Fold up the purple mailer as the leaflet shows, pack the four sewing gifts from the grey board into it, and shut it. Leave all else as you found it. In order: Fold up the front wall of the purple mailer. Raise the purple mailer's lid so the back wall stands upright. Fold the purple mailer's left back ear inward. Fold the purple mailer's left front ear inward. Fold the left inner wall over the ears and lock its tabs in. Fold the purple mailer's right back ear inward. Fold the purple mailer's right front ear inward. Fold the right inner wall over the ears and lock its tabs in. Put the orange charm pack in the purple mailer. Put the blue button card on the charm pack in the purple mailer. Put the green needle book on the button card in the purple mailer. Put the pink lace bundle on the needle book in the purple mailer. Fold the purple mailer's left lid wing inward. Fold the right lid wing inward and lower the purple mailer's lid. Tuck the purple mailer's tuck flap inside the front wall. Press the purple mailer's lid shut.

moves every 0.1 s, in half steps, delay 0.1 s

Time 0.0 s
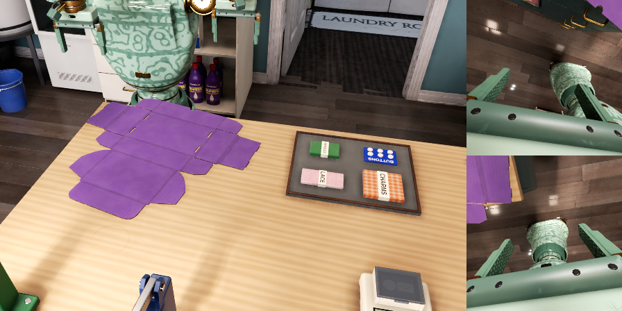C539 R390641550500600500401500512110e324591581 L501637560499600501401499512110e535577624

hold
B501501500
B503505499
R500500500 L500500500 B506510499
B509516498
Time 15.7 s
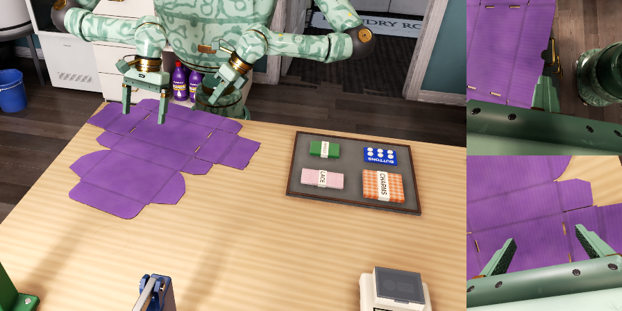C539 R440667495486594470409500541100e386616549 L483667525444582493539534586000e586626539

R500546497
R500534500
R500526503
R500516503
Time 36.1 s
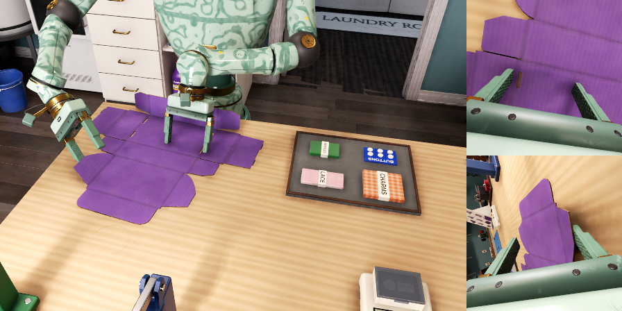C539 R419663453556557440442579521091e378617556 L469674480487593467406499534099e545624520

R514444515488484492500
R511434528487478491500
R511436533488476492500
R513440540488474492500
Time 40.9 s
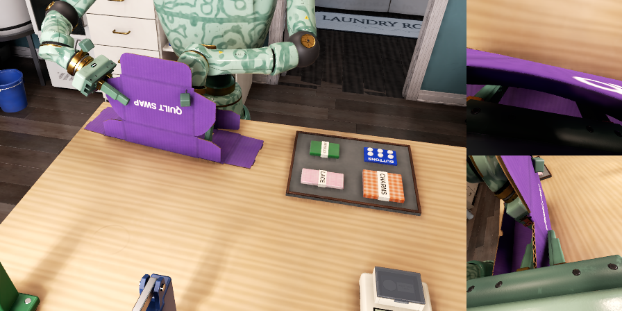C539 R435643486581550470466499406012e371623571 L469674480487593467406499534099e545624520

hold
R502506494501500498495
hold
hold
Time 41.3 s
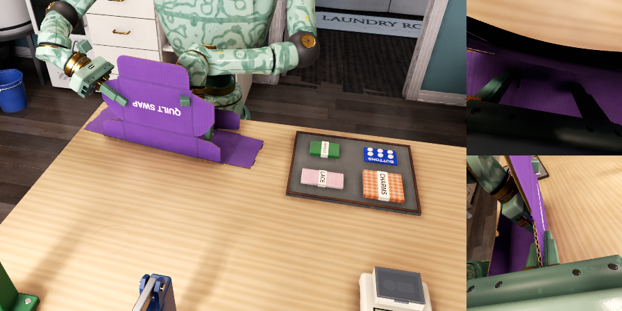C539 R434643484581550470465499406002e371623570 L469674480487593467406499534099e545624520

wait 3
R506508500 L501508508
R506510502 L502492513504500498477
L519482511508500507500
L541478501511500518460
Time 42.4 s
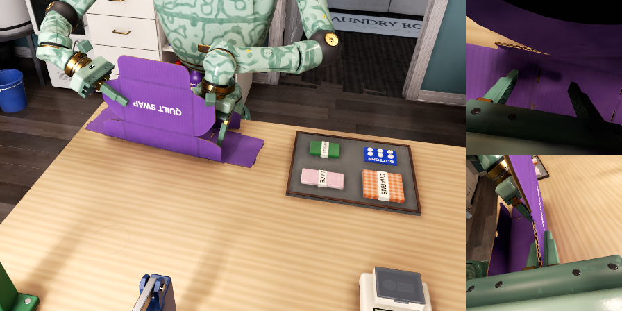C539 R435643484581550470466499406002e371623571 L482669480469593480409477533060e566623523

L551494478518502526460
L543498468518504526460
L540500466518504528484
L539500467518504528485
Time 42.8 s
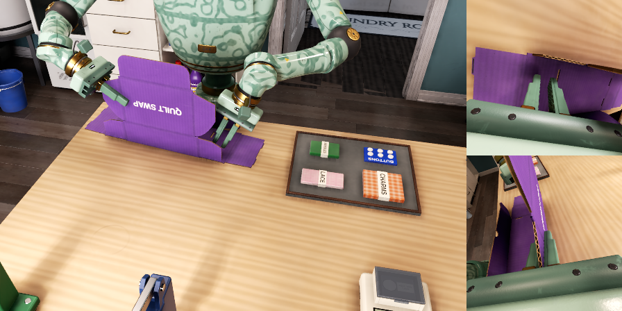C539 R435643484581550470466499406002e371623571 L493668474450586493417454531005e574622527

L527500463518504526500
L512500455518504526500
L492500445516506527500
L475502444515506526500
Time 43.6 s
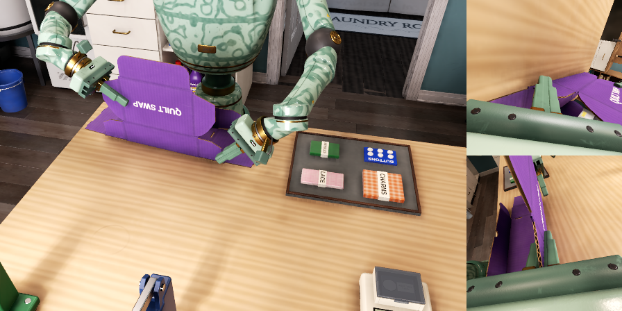C539 R435643484581550470466499406002e371623571 L487668463426566512437426523000e562623522

L507502553486484498500
L498502551481484497500
L484502549478484492500
L474502546476484488500
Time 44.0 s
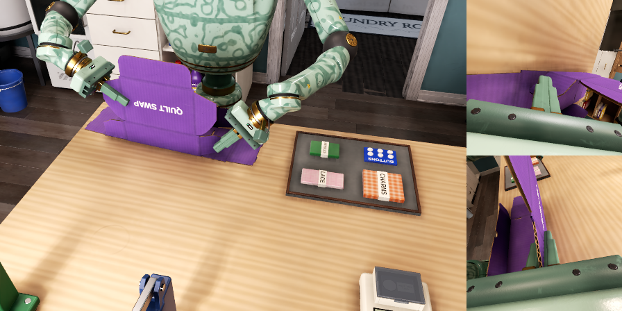C539 R435643484581550471467499406003e371623570 L488668474427568494432431524000e576628533

L465500538478488486500
L458500530480490483500
L452500516482492482500
L448498502483494480500
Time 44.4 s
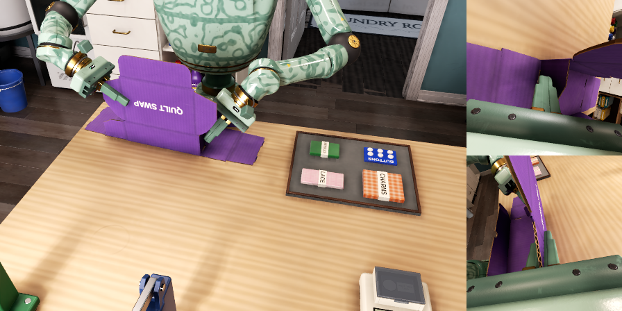C539 R435643484581550470466499406003e371623570 L480668482437574475422444528000e573631534

L447498491484496481500
L449500483487498484500
L469500484
R502510501503500500500 L490500494498500496500
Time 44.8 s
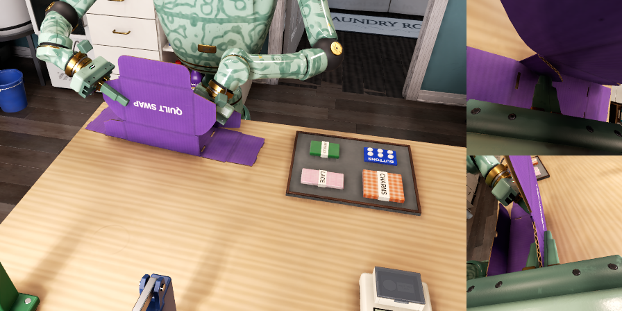C539 R435643484581550470466499406003e371623571 L468668480448578466415457531000e561633530

hold
hold
hold
hold
L531480516510504501500
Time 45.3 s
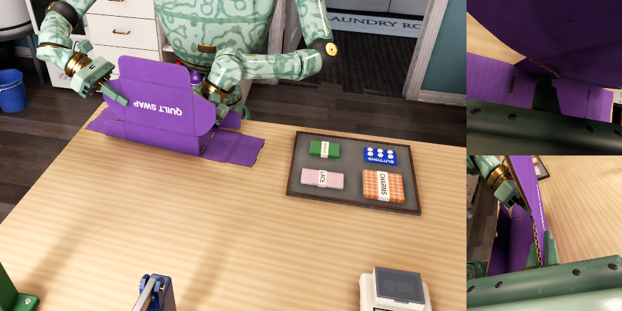C539 R435643484581550470466499406002e371623571 L468668479449579466415458531000e561633530

L563460534521508497500
L576452537525512495500
L576452534527514497500
L576460537527514497500
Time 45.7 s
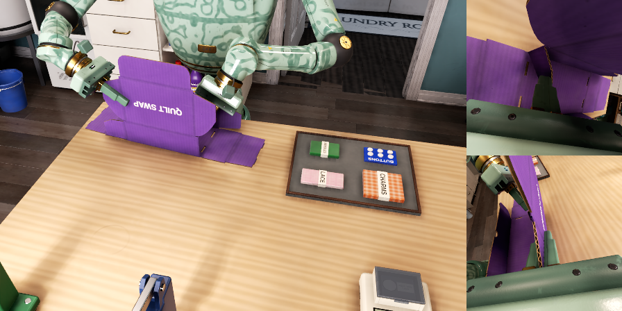C539 R435643484581550470466499406002e371623571 L481660486448584481416455531000e575624529

L580470542527514497500
L583484545527514497500
L582498549524512497500
L573518553521510497500
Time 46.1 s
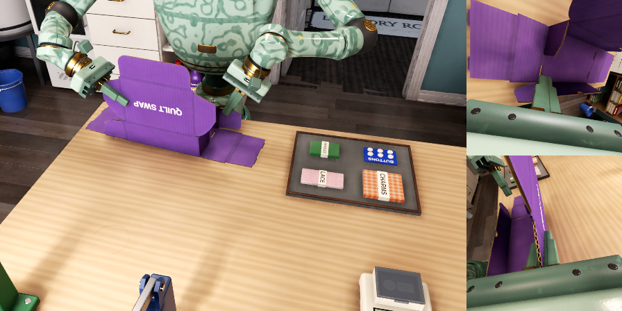C539 R435643484581550470466499406002e371623570 L499655495450586502418451530000e589616533

L562536556517510496500
L548552557514508496500
L528560556511506496500
L482550548507504498500
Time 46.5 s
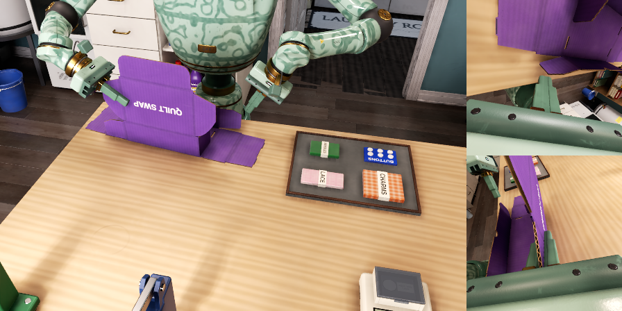C539 R435643484581550470466499406002e371623571 L511664507452586515419450529000e597615541

L443534533
L450516494
L474504457
L486498440
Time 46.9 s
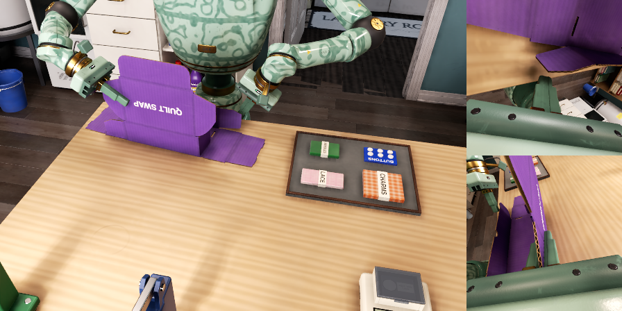C539 R435643484581550470466499406002e371623570 L503670510453586517419450530000e590621537

L486498440
L477496444498500499500
L472492447498500496500
L461490456498500493500
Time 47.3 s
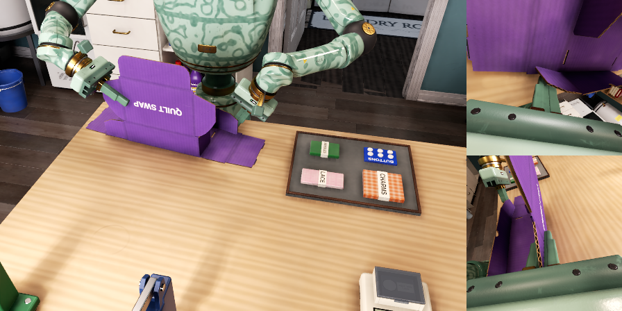C539 R435643484581550470465499406002e371623571 L499670497453587517418450530000e581621530

L451492468495500490500
L446494486496500489500
L445496500499500486500
L446498514502502483500
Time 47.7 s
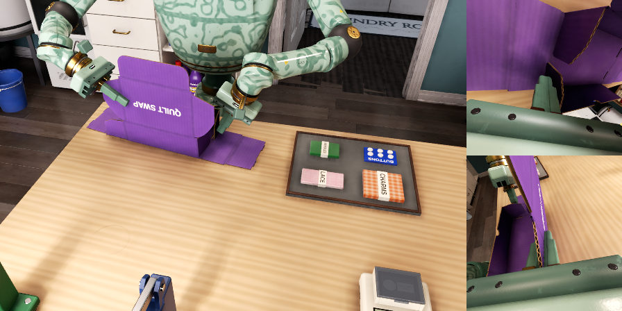C539 R435643484581550469465499406003e371623571 L488668492461590516415457531000e568620522

L450500528504504480500
L461504543507506477500
L472504547507504477500e452494485
L485502529503502487500
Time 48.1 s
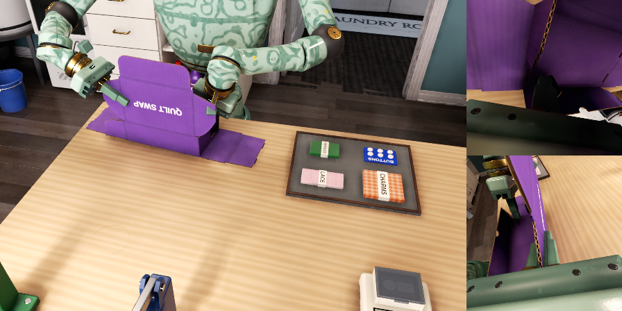C539 R435643484581550470466499406002e371623570 L478669499477595521410471533000e556618517

L495500509
hold
L500500500500500500500
hold
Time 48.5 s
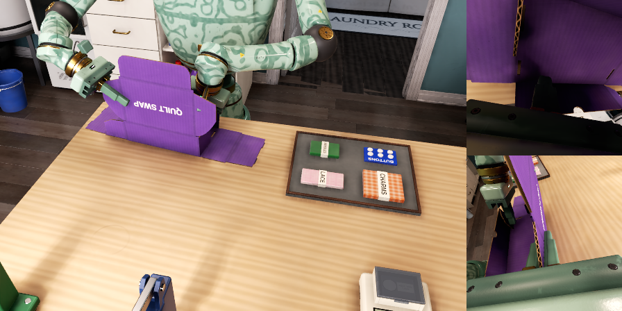C539 R435643484581550470466499406002e371623570 L477669501480596522409474533000e555618517

L503498497499500502500
L518486470495498512500
L537476445492494525500
L558476439494492532500
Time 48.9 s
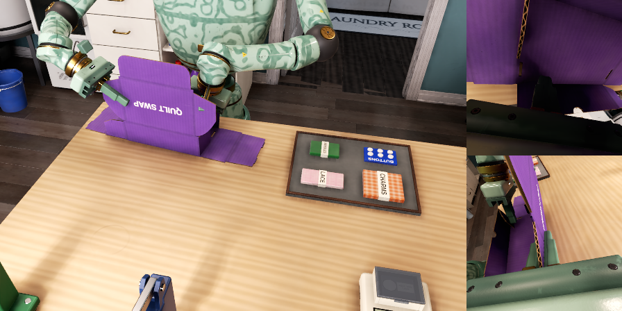C539 R435643484581550470466499406002e371623570 L479667497474595519411469533000e561618518

L571482445497494531500
L576488452498494530500
L578496456498494527500
L582504460499494526500
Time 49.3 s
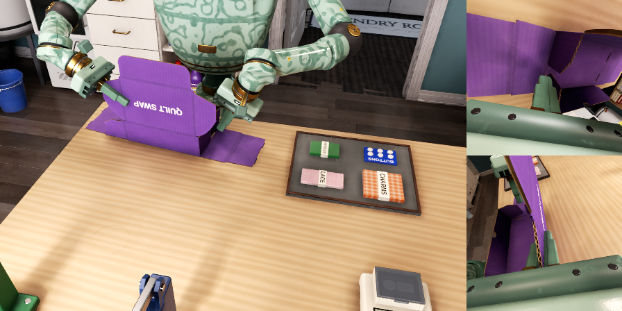C539 R435643484581550470466499406002e371623570 L495663485452586514419450529000e577619526

R499510502501500498500 L584510464502494525500
R496510502501500496500 L583514465502494525500
R492508503499500492500 L581518467500496524500
R490508505498500490500 L569534472500496518500
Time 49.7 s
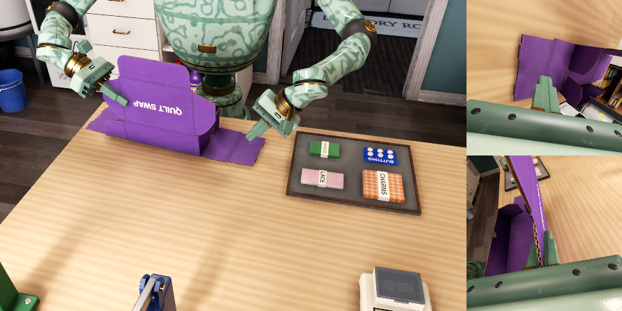C539 R434643484582548470466499406002e371624571 L514666477435575512429434525000e586620533

R492508506498500490500 L550548479499496510500
L525536490499498504500
hold
hold
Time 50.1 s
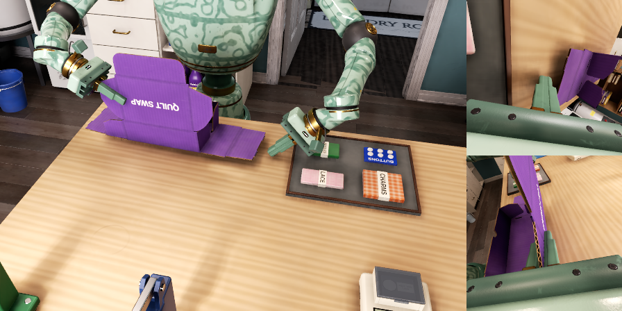C539 R433643485584545469466499406002e371624572 L523673473429569510434429524000e585622534

L499500502
R499512502
hold
L497498500
hold
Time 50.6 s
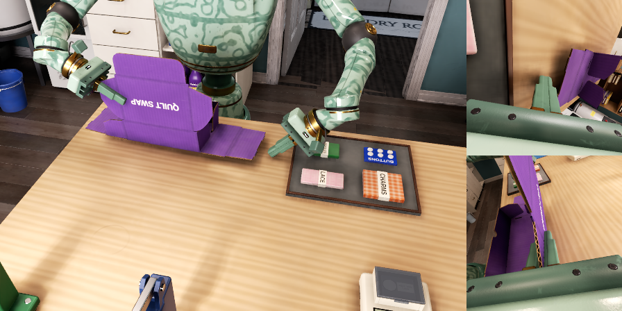C539 R433643485584545469466499406002e371624572 L523673473429570510434429524000e585622535

L498498499
L498498499
hold
hold
L481500507
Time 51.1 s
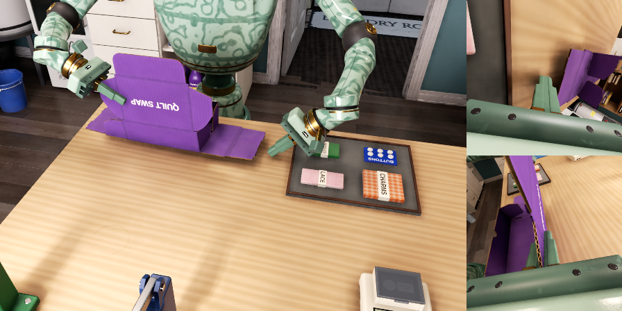C539 R433643485584545469466499406002e371624572 L523673473429570510434429524000e585622534

L463500513
L457502513
L460496513500500500510
L471470509500500500506
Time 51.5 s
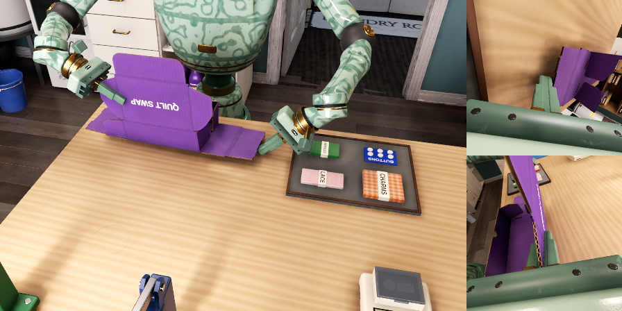C539 R433643485584545470466499406003e371624572 L515672476429570510434429524010e584623535

L482450506499498502515
R503512500501502498500 L484446500492492503500e519494511
R508512499503502503500 L482454500488486505540
R510512498503500505500 L478468505483480507522
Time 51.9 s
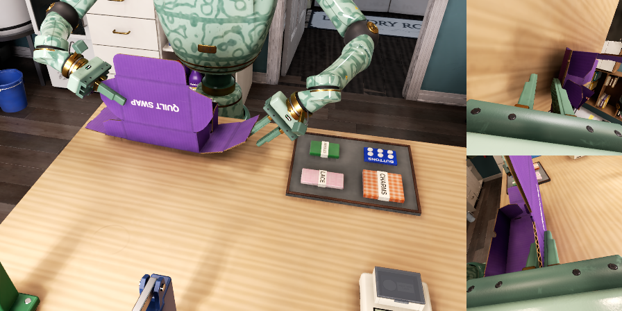C539 R433643485583547469466499406002e371624572 L511662476428569502433429524044e588622537

R510512498503500505500 L478482507478478507522
R508512499 L475490510477476509500
R506510500502502501500 L468494512477476509513
R503510500 L461498514479478509500
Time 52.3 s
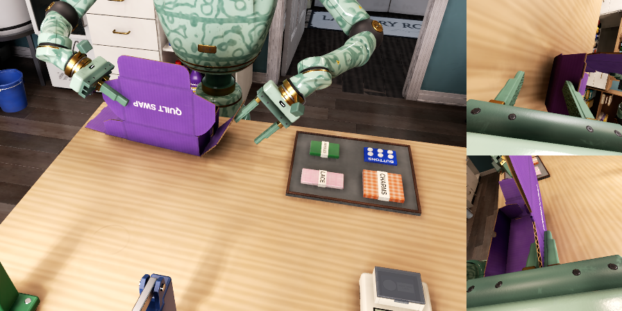C539 R435643484581550470466499406002e371623571 L505659479426563477433430524078e593625546

L453500515481482507500
L444498515483486504500
L437496517487488502500
L435496518489488501500
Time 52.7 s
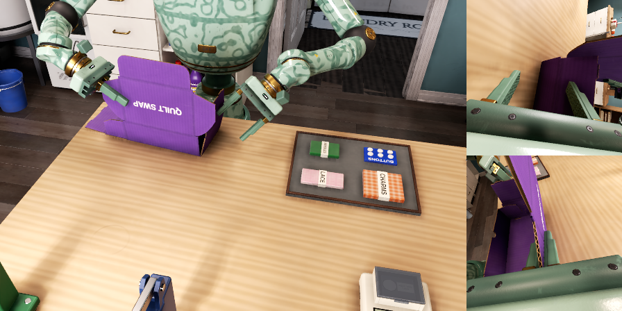C539 R435643484581550470466499406002e371623571 L493658482427556461433430524078e588633550

L436496516489490501500
L450496515487490502500
L466500515487490500497
L474502515487490497500
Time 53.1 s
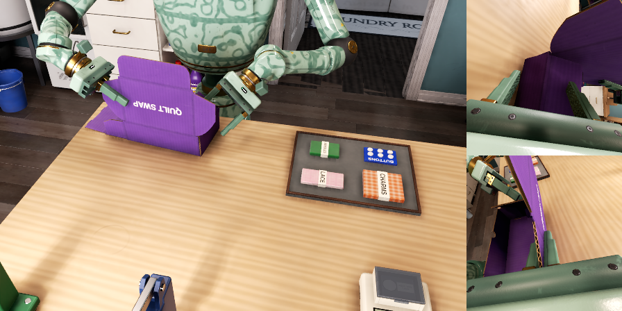C539 R435644484581550470466499406002e371623571 L483657486430552450431432525075e578642555

L477504514485490495495
L487510512482490490500
L498514509477488483495
L502518507474488481500
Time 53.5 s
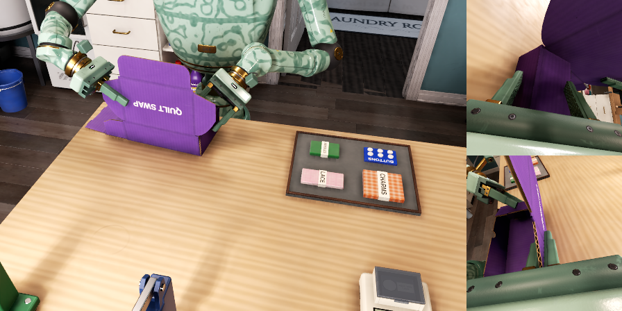C539 R435644484581550470466499406002e371623571 L479658488439548438425440528066e570649564

L502520507476488482494
L502522507476490482500
L503526505476492482489
L499528492485496474500
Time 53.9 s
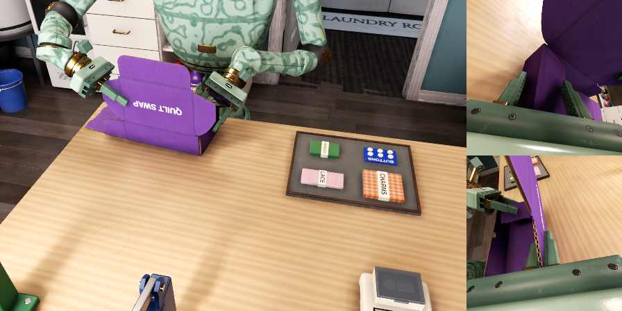C539 R435644484581550470466499406003e371623571 L480662489450541424416456531049e564653574

L493530478497502466492
L495524478503506469494
L498520487507506474494
L501518493508504475500
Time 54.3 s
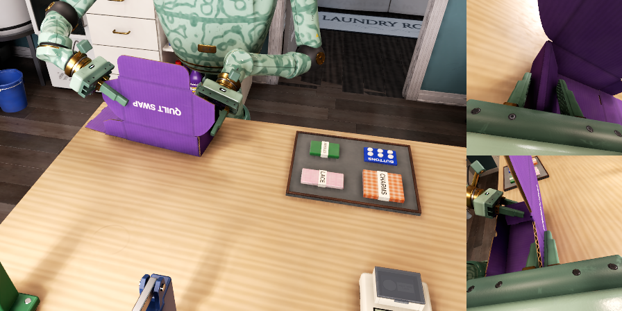C539 R434643484581550469465499406002e371623571 L480666486459551425409476533037e560653569

L500514497510504477500
L500510497513504479500
L501504498516504482500
L502500501517504483500
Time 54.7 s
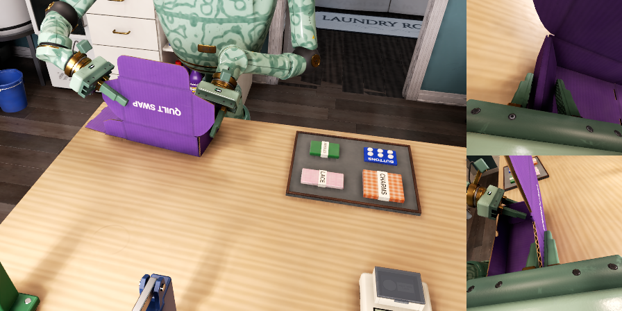C539 R434643484581550469465499406002e371623571 L480667486466564431407487534036e555653564

L500498500519504484500
L496500489513502488500
L494500479508500491500
R504510501503498500500 L490500475505500494500
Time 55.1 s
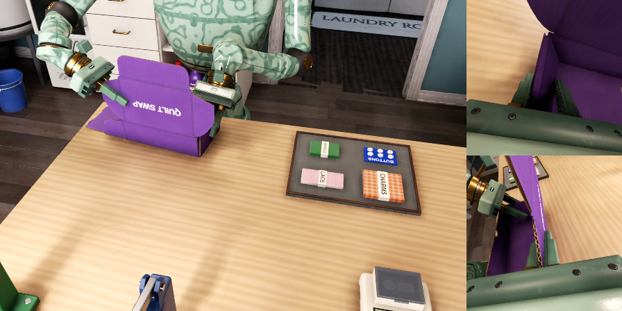C539 R434643484581550469465499406002e371623571 L480667484472574438406493534037e548653560

L490502475502502494490
L497504482501502493489
L499506492500502494485
L504506493497500495500
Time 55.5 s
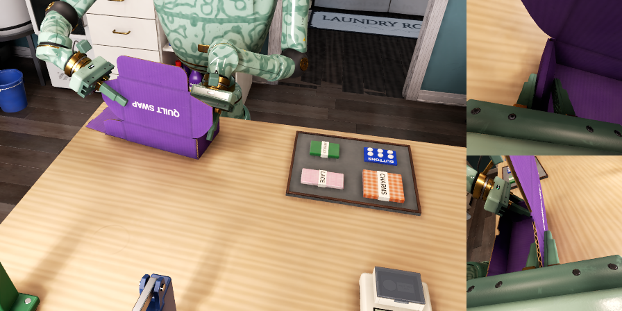C539 R434643484581550468464498407003e371623571 L480668481476576439406498534017e546652557

L504506493498500496492
L504506493
hold
hold
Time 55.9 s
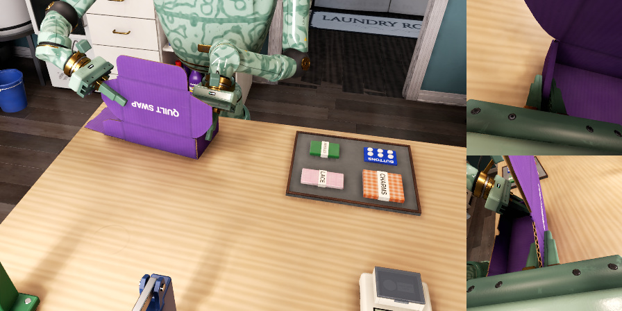C539 R434643484581550468465498407003e371623571 L481668480476575439406499535009e546652556

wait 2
L498516496
L498526496
L498534496500498497497e508498497
L500534497500498497506
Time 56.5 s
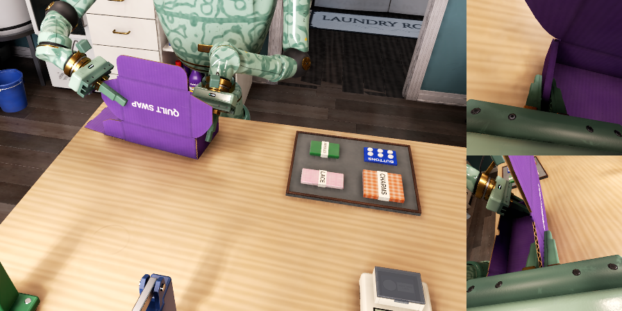C539 R434643484581550468465498406003e371623571 L481670480476575439407500536009e548651556

L500528497
hold
hold
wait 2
R500502497500500500500
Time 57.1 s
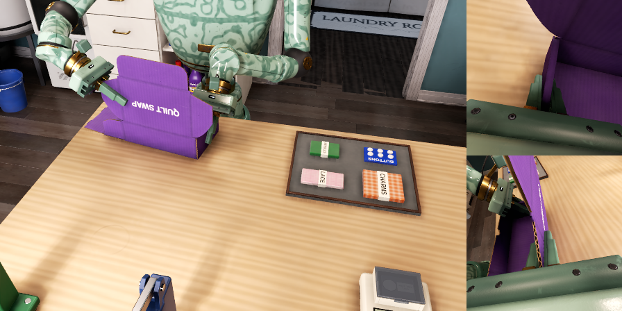C539 R434643484581550468465498406003e371623571 L481670480476575439407500536009e548651556

hold
hold
hold
R500502497500500500500
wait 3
R500502497500500500528 L500516497
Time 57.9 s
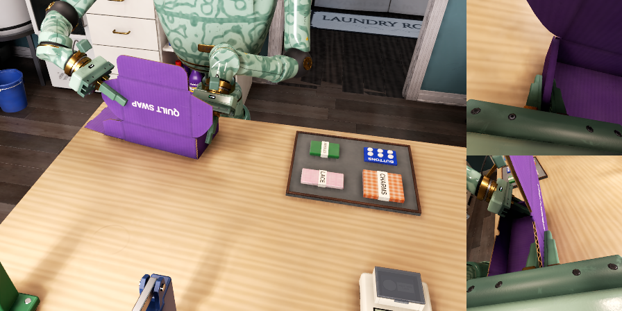C539 R434643484580550468464498407002e371623572 L481670480476575439407500536009e548651556

R492500501503498500500 L500508497
R461498514506496500500
R428494528504498498500 L500506497500498500492
R408492534
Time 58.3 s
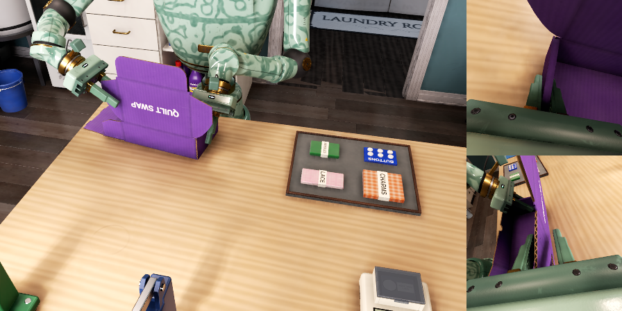C539 R425643487581550470465500406030e367621575 L480670480477576439406500535009e547651556

R407490531501502498497
R436498519511510496500
R471510506521518494493
R487518500525522492500
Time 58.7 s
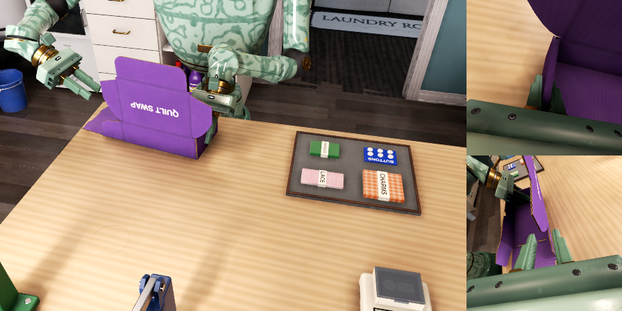C539 R411643492580550468458508409023e361618582 L480670480477576439406499535009e547651556

R491520498526524491497 L501506498498500499504
R493520496526524491500
R493520496528524492497
R491520498528524492500
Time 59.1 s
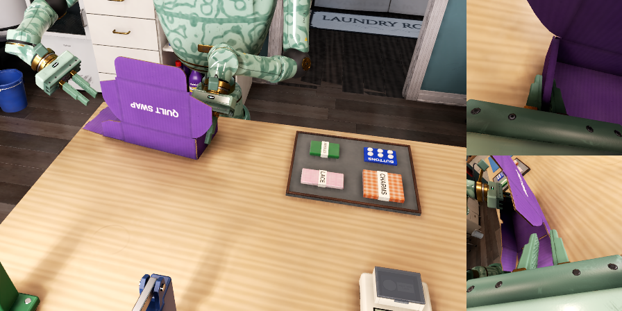C539 R409647491577552464444530423017e360617583 L480670480477576439406500535009e547651556

R491518498526524491497 L503506500
R491518498526524491500
R493520499528524492496
R491520498526524491500
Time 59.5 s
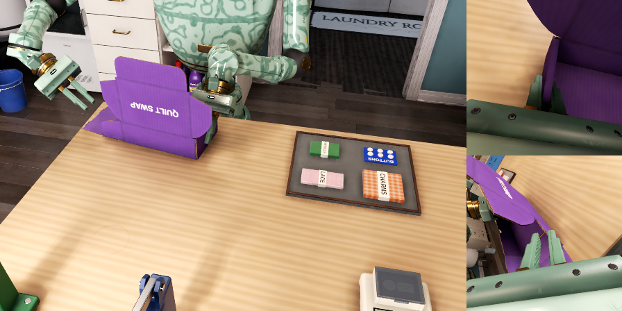C539 R407651491574555461434548442010e360616584 L480670480477575439406500534009e547651556

R491520498526524491500
R491518498528524492500
R493518499528524492497
R493520499526524491500
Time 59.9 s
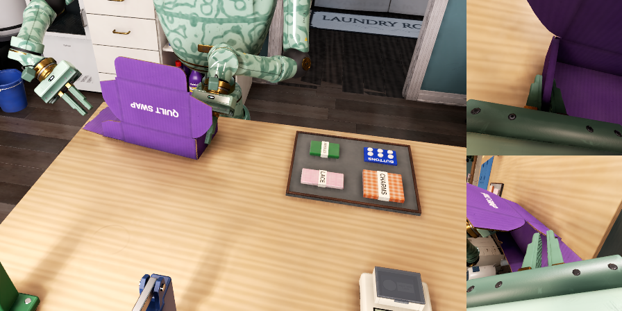C539 R405656490571558460429563467005e359615584 L480670480477575438406500534009e547651556

R493520499526524491495
R491518498525524492500
R493520499525524492500
R500524497526524491500
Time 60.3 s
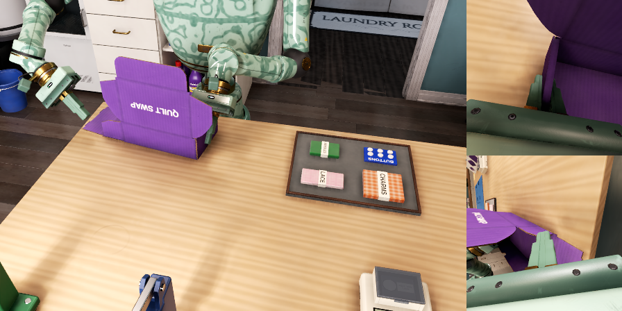C539 R403660490567562459430571494000e359614584 L480670480477575438406500534009e547651556

R510530495528524492500
R518532492528524492500
R526530491525522492500
R543518493515512495500
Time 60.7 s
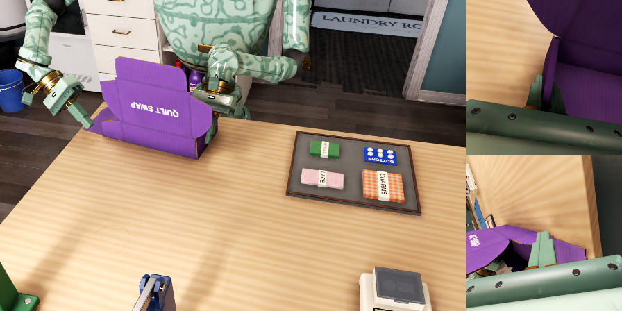C539 R407667488564566461436574521000e361616580 L480670480477575438406500534009e547651556

R558506497504506498500
R548502518496508505500
R533502539491512511500
R529500543488514514500
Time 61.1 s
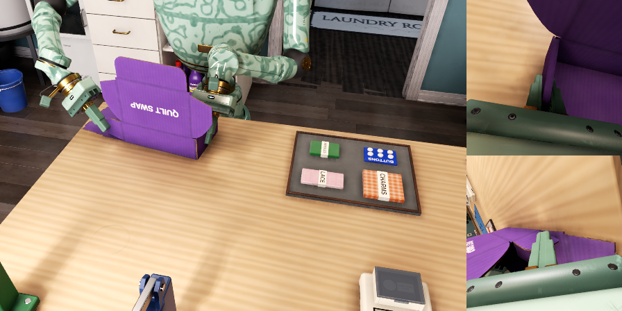C539 R417668492559567456436572525000e360616583 L480670480477575439406500535009e547651556

R537500537487516515500
R546500526489514519500
R548498515490514523500
R548498502493514526500
